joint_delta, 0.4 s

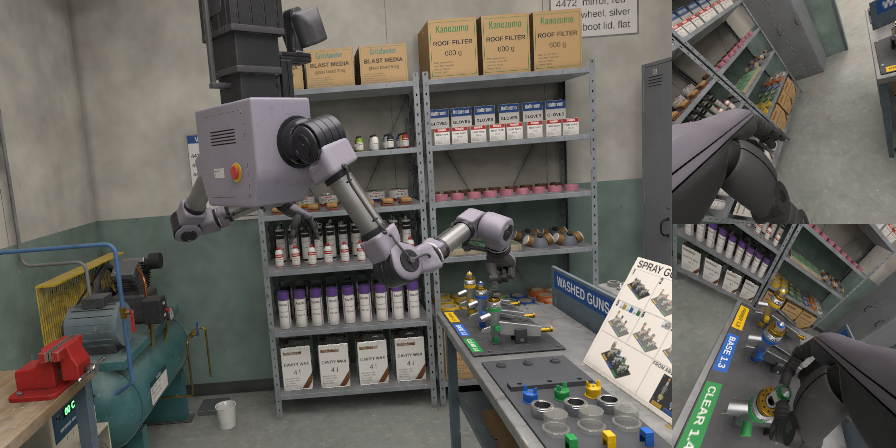R joints 14 21 93 38 -76 -29, 532 -347 157, -3 -1 -100, 86 51 -3, 7, tips 16 30 108, 22 60 110, 5 45 63, -12 42 56, -28 40 51. L joints -15 48 137 28 -76 34, 401 362 283, 0 0 -100, -100 0 0, 96, tips 15 12 123, 26 -105 124, 5 -106 125, -16 -106 122, -40 -102 103. Torso joints 654. Base. Camera -763 -1224 583, 63 76 -13, 76 -65 -8

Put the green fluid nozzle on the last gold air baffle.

R498498496498507498493t501506498i499493497m500500500r500500500l500500500 L500501500500501501500
